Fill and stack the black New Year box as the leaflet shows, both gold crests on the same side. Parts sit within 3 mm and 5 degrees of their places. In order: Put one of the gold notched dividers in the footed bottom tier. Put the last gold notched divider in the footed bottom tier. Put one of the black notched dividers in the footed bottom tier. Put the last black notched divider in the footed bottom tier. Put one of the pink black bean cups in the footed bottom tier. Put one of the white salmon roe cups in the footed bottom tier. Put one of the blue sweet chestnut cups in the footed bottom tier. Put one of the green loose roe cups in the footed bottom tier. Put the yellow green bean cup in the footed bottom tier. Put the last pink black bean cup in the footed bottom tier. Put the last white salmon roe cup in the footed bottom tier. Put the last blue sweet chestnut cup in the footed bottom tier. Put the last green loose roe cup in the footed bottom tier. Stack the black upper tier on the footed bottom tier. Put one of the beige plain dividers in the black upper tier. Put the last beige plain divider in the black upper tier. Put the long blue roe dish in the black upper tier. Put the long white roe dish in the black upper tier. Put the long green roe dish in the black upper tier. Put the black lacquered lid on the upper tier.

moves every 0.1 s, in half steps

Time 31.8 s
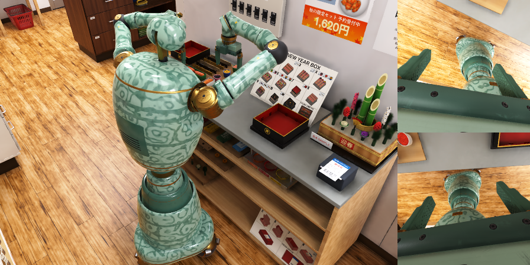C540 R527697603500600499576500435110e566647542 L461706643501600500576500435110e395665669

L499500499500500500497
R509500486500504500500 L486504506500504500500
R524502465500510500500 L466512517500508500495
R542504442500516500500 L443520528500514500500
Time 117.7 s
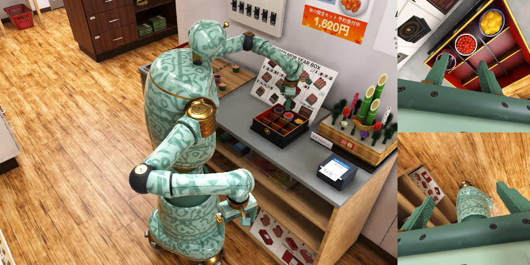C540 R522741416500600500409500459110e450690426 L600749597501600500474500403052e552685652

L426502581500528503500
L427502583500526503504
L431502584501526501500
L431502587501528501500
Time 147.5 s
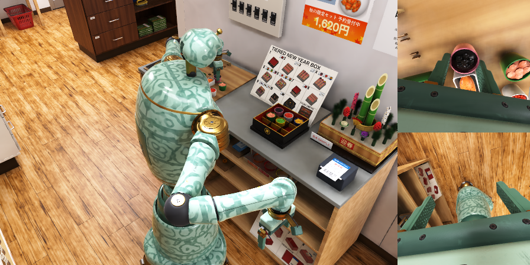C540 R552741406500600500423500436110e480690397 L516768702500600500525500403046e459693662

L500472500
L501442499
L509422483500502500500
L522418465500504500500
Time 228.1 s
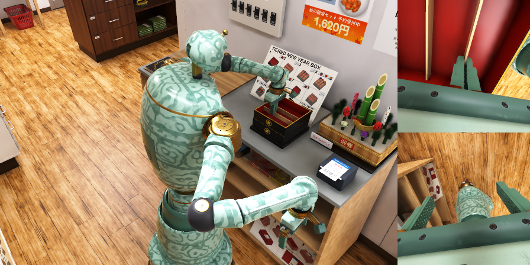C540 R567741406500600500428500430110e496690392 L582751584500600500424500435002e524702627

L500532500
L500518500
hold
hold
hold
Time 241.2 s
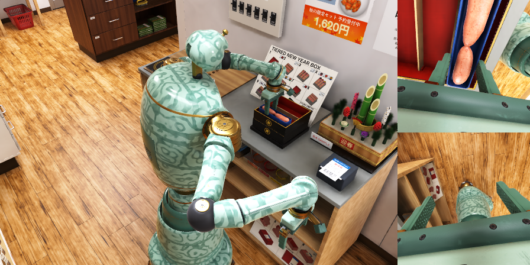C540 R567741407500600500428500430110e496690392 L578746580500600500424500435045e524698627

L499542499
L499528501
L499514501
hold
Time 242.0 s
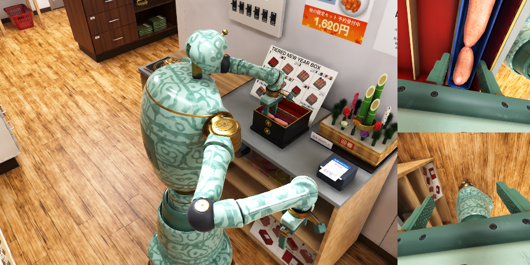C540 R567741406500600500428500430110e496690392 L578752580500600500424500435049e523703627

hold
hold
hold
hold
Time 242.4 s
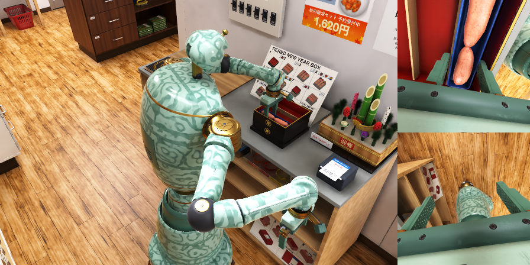C540 R567741406500600500428500430110e496690392 L578752580500600500424500435049e523703627

hold
hold
L499498499
hold
L500498500
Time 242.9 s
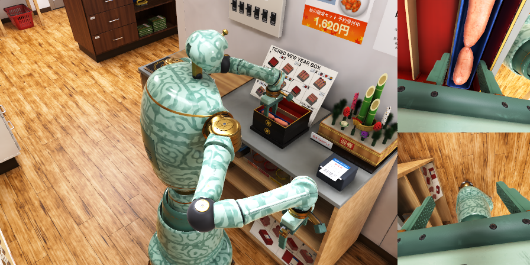C540 R567741406500600500428500430110e496690392 L578752579500600500424500435049e523703627

hold
hold
L499492499490500513500e504502496
L499486499479500524500
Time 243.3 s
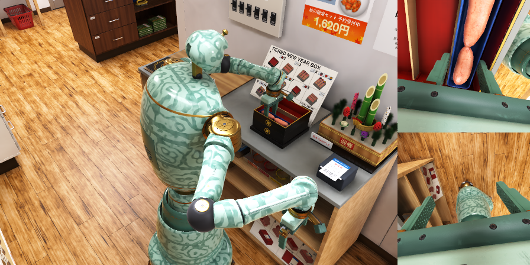C540 R567741406500600500428500430110e496690392 L578751579497600497424496435049e524703626

L500486500477500528500
L504486499479500527500
L519492482486498517500
L530498468
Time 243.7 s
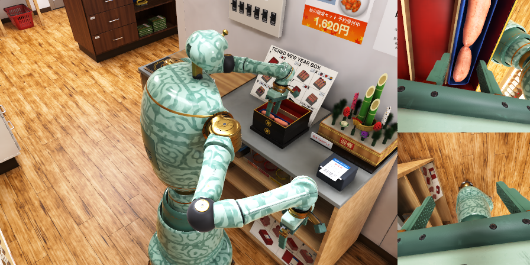C540 R567741407500600500428500430110e496690392 L580748578479596482427472437049e528701622

L521500476501500499500
L504500490503500494493
L493500496503500494500
L490502493501500496500
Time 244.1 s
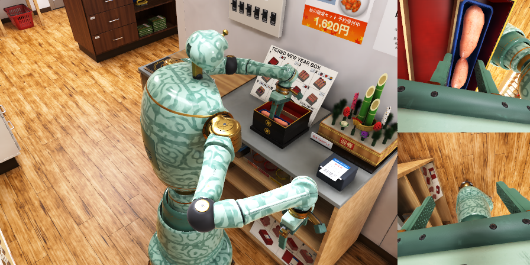C540 R567741407500600500428500430110e496690392 L582749574481597483427474437042e530701619

L493502493503500497500
hold
hold
hold
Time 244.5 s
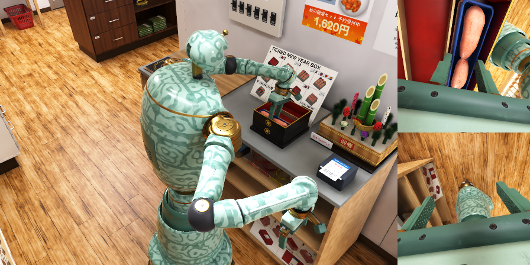C540 R567741406500600500428500430110e496690392 L581749574482597484426476437042e529702620

hold
hold
L504474504
L507448513500502500500
L498434533501508499500
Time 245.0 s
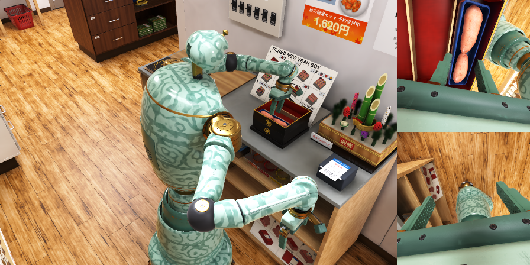C540 R567741406500600500428500430110e496690392 L582742576482597485425476438042e530698620

L481436552501516499504
L461460572500524497500
L444492583501530496500e446506562
L435510588503534497500e436520563
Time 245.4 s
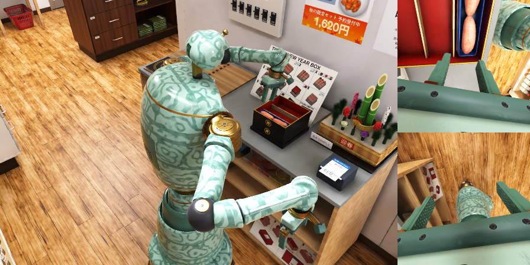C540 R567741406500600500428500430110e496690392 L573735591482598489414479453046e522693631

L435512588503534497504e432518559
L435512586503534497500e430514554
L435512586501534496500e423516550
L435512588501534496500e416512549
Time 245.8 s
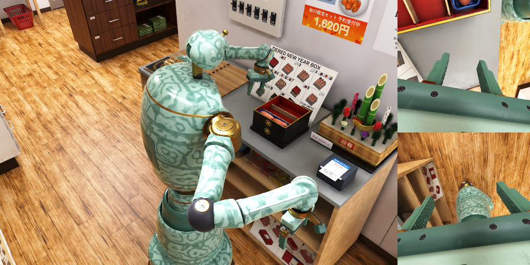C540 R567741406500600500428500430110e496690392 L559738610484599495404483476050e506697643

L437512587501534496505e418502542
L438514586501534496500e415506536
L437512584501532496500e413514529
L437512584501532496500
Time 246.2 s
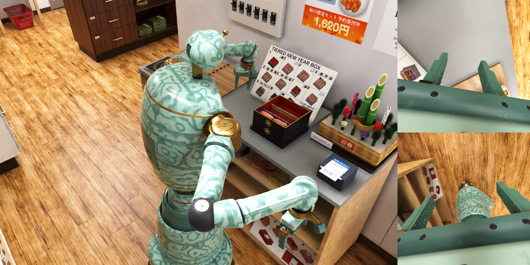C540 R567741406500600500428500430110e496690392 L547740626487599499401487497055e487699651

L437512587501534496504
L438510586500534494500
L437510584500532494503
L437512584499532496500
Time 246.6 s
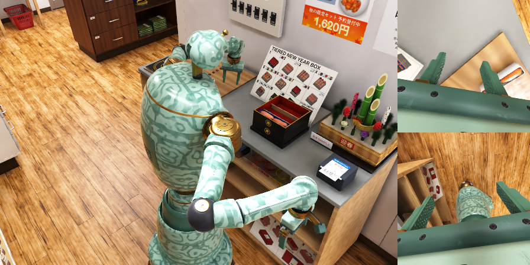C540 R567741406500600500428500430110e496690392 L534743645491600502403491522062e468701654

L438512583499534496500
L440510584500534494500
L440510584500534494504
L438510583499534496500
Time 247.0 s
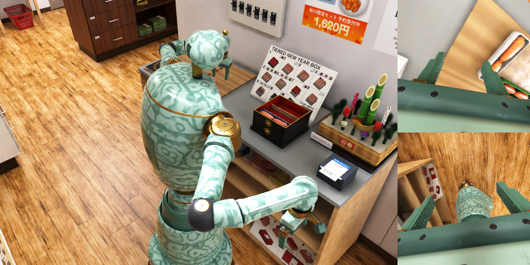C540 R567741406500600500428500430110e496690392 L519746666496600502413495548066e451696654

L440510581499534496503
L438510583497534494500
L443510579497532494500
L451508567499526496500
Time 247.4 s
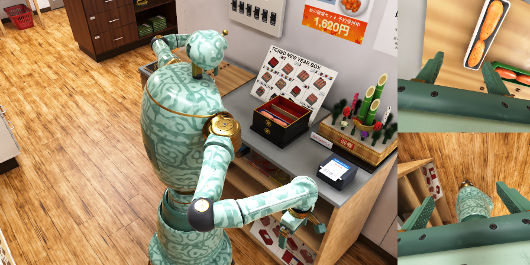C540 R567741406500600500428500430110e496690392 L506748684500600500427499568069e441688652

L464504546499518499500
L480502525500510500500
hold
hold
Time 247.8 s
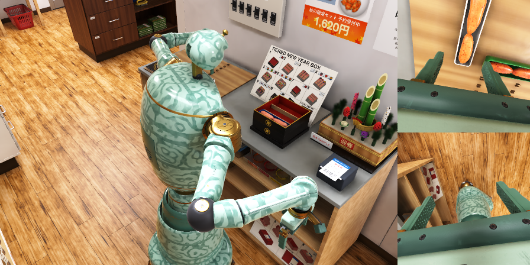C540 R567741406500600500428500430110e496690392 L502749688500600500431500573069e440686652

L501500499500500500500
L499504499500500500494
L494526500
L490552501500500500489
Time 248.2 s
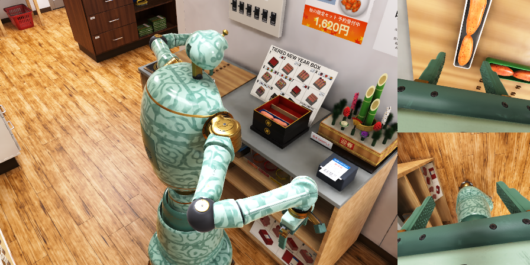C540 R567741406500600500428500430110e496690392 L502751688500600500431500572063e440686652

L490574501
L491578503
L496562501
L499540499
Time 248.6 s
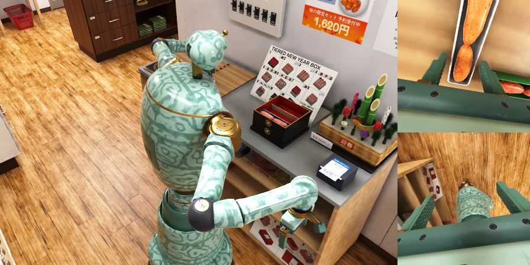C540 R567741407500600500428500430110e496690392 L500767689500600500431500573058e441690652

L499518499
hold
hold
L500500500500500500479
hold
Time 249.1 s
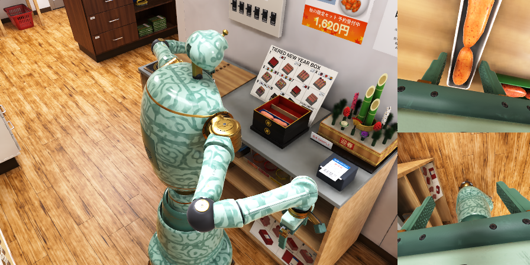C540 R567741406500600500428500430110e496690392 L500769689500600500431500573046e442691652

hold
hold
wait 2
L503472497500498500490
L509444492500496500500
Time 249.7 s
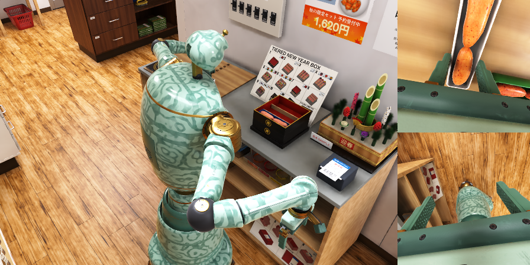C540 R567741407500600500428500430110e496690392 L500767689500600500431500572045e441691652

L527430471500486500500
L549430450500476500500
L566446433499468501500
L574460427499464501500
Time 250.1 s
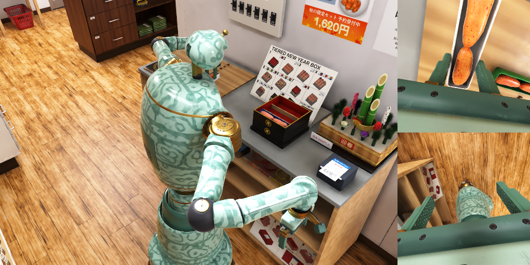C540 R567741406500600500428500430110e496690392 L510753679500600500420500560045e443690652

L577468424500464500500
L577468424500464500500
L577468422500462500500
L577468422500462500500
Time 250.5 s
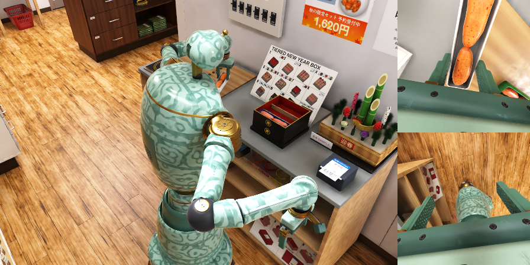C540 R567741407500600500428500430110e496690392 L526747662500600501407500536045e455700654

L577468424499462499500
L577468424497462500500
L576470423499462501500
L577470422500462500500
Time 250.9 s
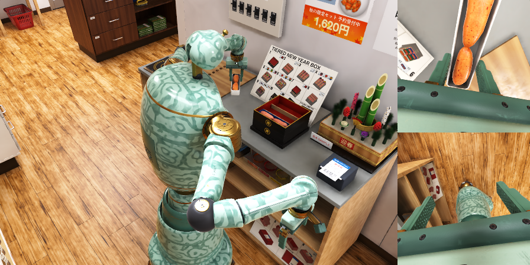C540 R567741407500600500428500430110e496690392 L543740646500600500400500508045e473702654

L576472423500462500500
L574476424499462499500
L576478423499462499500
L577482422499462499500
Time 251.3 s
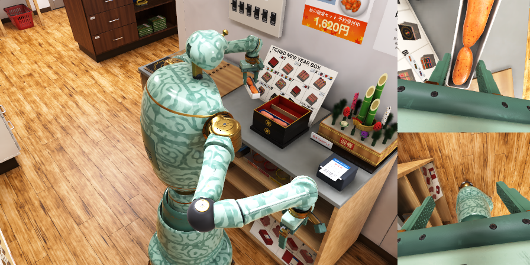C540 R567741407500600500428500430110e496690392 L560735629500600500402500479045e493698650

L577486422499462499500
L579490420499462499500e588488453
L579494423500462500500e585492444
L577500424500462500500
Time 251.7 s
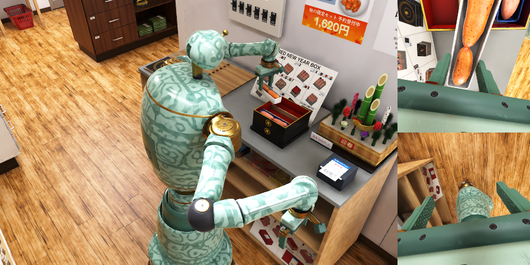C540 R567741406500600500428500430110e496690392 L577733612499600500412499452045e513694639

L569506430500466497500
L554510444499472496500
L530508468497484497500
L510502490499494499500
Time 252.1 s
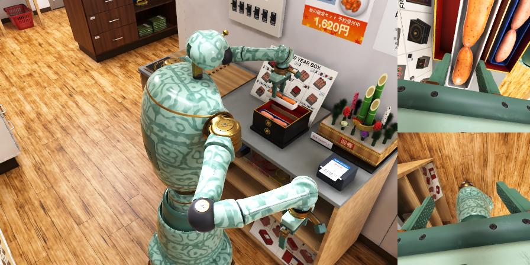C540 R567741406500600500428500430110e496690392 L589735600500600500423500436045e524693629

hold
hold
L526504495
L551514489
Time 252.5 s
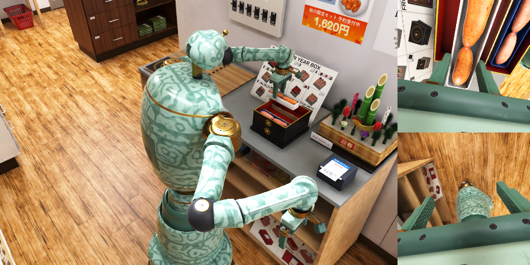C540 R567741407500600500428500430110e496690392 L591735600500600500424500435045e526693627

L550532488
L537548492
L517556497500498497500
L504554499
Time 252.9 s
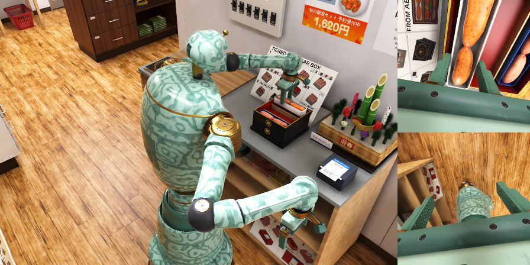C540 R567741406500600500428500430110e496690392 L599743598499600500424499435045e531698619

L499542499
L499530499
L499516499
hold
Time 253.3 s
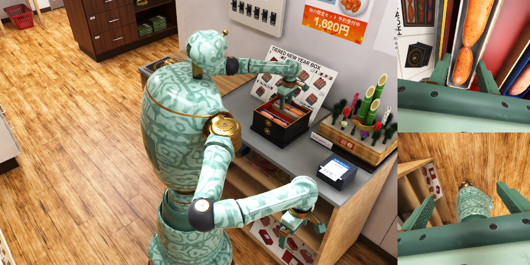C540 R567741406500600500428500430110e496690392 L599751598500600500424500435045e530702618

hold
hold
L499500501
L496498501
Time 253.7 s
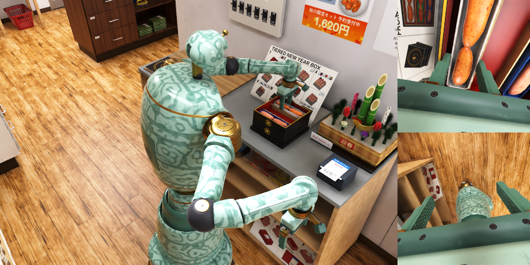C540 R567741406500600500428500430110e496690392 L599751598500600500424500435045e530702618

hold
L499502501500500500510
L500502500500500500504
hold
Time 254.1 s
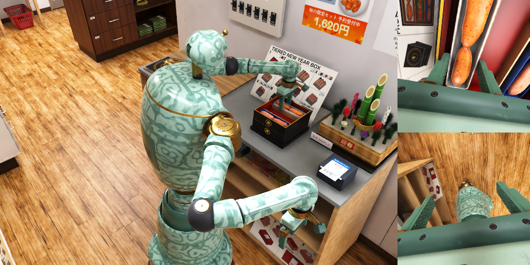C540 R567741406500600500428500430110e496690392 L599752598500600500424500435049e530703619

hold
hold
L499498501
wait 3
L500492500510500487500
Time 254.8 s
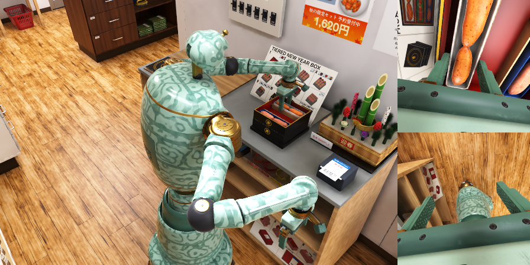C540 R567741406500600500428500430110e496690392 L599752598500600500424500435049e530702619

L500486500520500478500
L497486500523500472500
L499488496521500473500
L513494479513500485500
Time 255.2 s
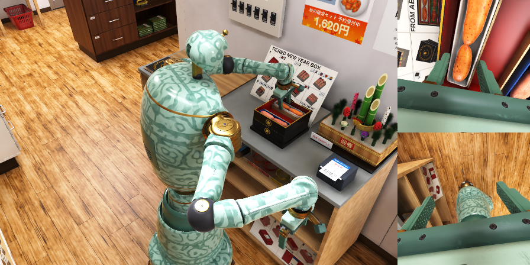C540 R567741406500600500428500430110e496690392 L599749598519597516427525437049e526703624

L527498465
L521500473
L509500492499502501493
L504500504497502503500
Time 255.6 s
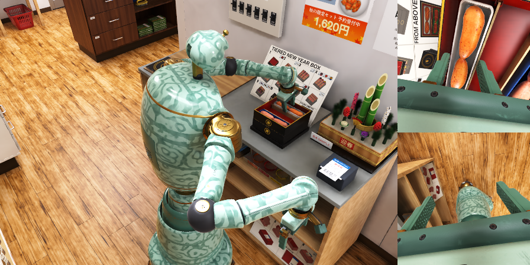C540 R567741406500600500428500430110e496690392 L603749593520596517427527437042e529703619

L506502509496500504500
L506502506
hold
hold
hold
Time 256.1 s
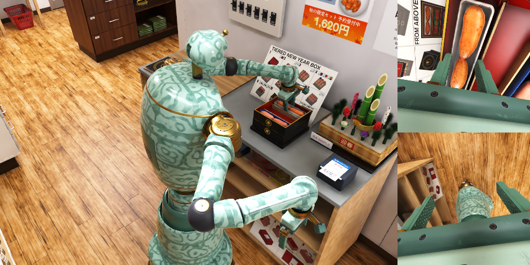C540 R567741406500600500428500430110e496690392 L604749594518597515426524437042e530703619

L500498500
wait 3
L494474497
L486448494
L467434504
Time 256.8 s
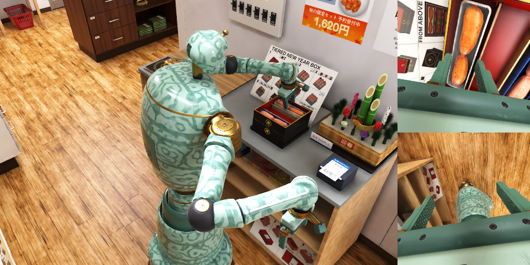C540 R567741406500600500428500430110e496690392 L603744593519597515426524437042e530700620

L446434522500500503503
L429460545499498504500
L419490560496498504500
L416508568494500506500e426510570
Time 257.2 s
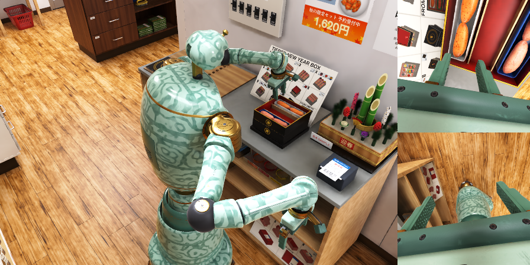C540 R567741406500600500428500430110e496690392 L591735600518597515427524436045e520695633

L414510570496500507504e420512564
L414512570497498506500e416508557
L416510568497498506500e413506551
L416510568497500506500
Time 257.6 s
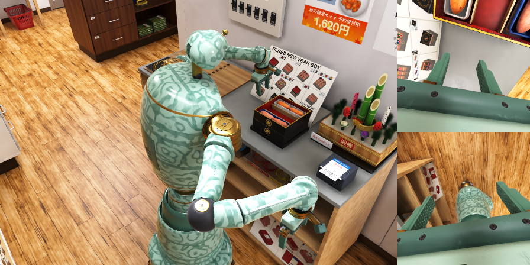C540 R567741406500600500428500430110e496690392 L573737614515598512426520435049e502697646

L416512568497500506504
L416512568497498506500
L416510568497498506500
L416510568496500504500
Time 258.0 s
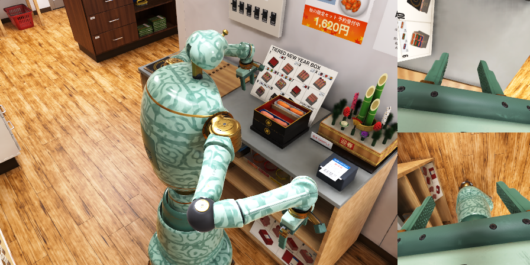C540 R567741406500600500428500430110e496690392 L556739629512599510426516435053e481697653

L416510568496500504504
L417510567497498506500
L416510568497498506500
L419508568
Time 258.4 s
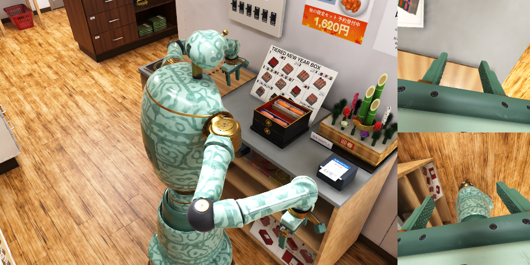C540 R567741406500600500428500430110e496690392 L537742644509599508426512434057e459693655

L417508570497500503504
L416508568496500504500
L417510567497498506500
L420510567499498504500
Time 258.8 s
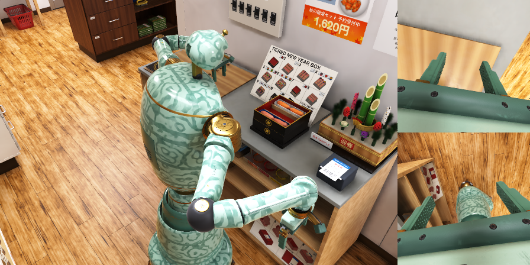C540 R567741406500600500428500430110e496690392 L517744661506600505426508433061e441686652

L419510568497498503504
L416508568496500504500
L417508567
L419510568499498504500
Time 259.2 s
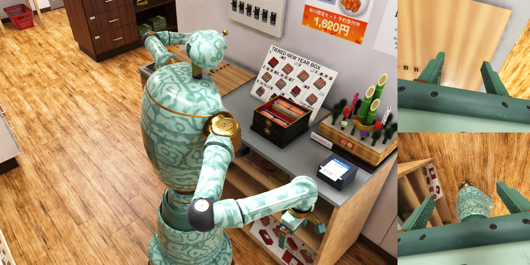C540 R567741406500600500428500430110e496690392 L499746676504600503426505433065e431679647

L420508567497498503504
L419508568497500503500
L422508566499500504500
L434508553
